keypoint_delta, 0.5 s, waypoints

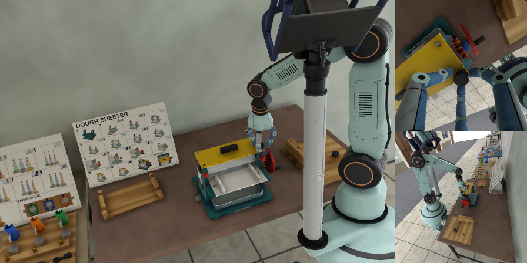R 168 751 963, 1 100 -1, 69 -1 -72, 37, tips 0 -26 147, 23 13 146, -23 13 146. Base. Camera 978, -5 57 82, 100 10 0

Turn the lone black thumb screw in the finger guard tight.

R500500500507500493493500507t500506500i497498500m504498500 B500500500
